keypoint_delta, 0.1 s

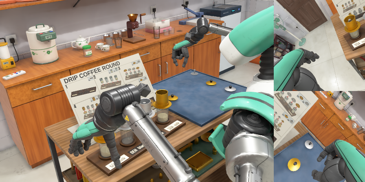R 180 487 1286, -1 100 0, -79 0 62, 12, tips 15 28 124, 15 66 125, 6 44 74, -10 40 66, -21 40 60. L -125 442 557, 0 100 0, 80 0 -61, 96, tips 15 12 123, 21 -106 124, 4 -106 125, -13 -107 122, -28 -104 102. Base. Camera 685, -3 43 90, 100 7 0

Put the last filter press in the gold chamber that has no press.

R523500551501501494500501506t500500500i500500500m500500499r500500499l500500500
